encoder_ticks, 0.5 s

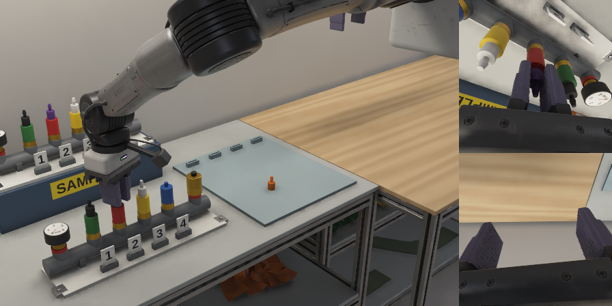R joints 72 52 -78 132 80 -96 78, 380 -202 1057, 0 0 -100, 0 100 0, 94. L joints 65 83 -99 90 86 -55 20, 378 594 879, 0 0 -100, -20 98 0, 16. Torso joints 417. Base. Camera -408 1152 1428, 60 -67 -44, -75 -66 -1
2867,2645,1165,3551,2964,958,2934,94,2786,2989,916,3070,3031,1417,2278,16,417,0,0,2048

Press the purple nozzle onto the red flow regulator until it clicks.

2867,2649,1165,3555,2966,957,2934,94,2762,2973,905,3059,3031,1434,2321,0,416,0,0,2048
